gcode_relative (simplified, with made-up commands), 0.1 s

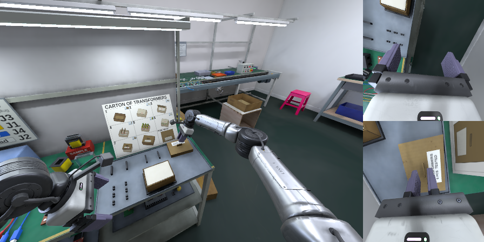R 650 -458 91, 17 40 -90, 92 -39 0, 18. L 485 -10 254, -4 -41 -91, -97 24 -6, 94. Base. Camera 225 -61 613, 61 -57 -55, -69 -73 0

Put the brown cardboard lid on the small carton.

T1 G91 G1 X1.8 Y4.9 Z-10.0
